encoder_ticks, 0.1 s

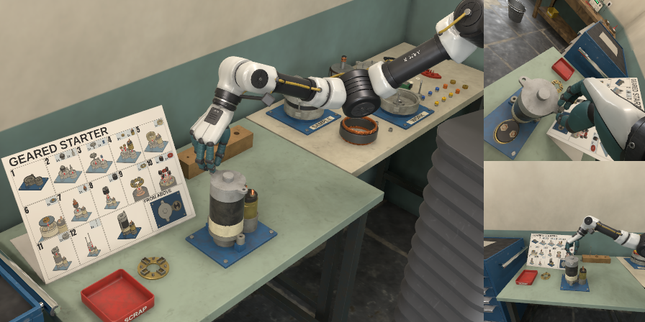R joints 29 33 81 48 -79 -28, 552 -407 207, 0 0 -100, 91 42 0, 13, tips 15 33 124, 24 61 125, 6 62 125, -10 41 60, -21 40 54. Torso joints 449. Base. Camera 1203 754 1107, -44 -70 -56, -86 50 5
2383,2418,2972,2591,1145,1729,13,15,33,124,24,61,125,6,62,125,-10,41,60,-21,40,54,449,0,0,2048

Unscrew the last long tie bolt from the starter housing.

2330,2359,3056,2345,1178,2061,14,15,32,124,24,61,125,6,61,125,-10,39,63,-22,39,57,449,0,0,2048
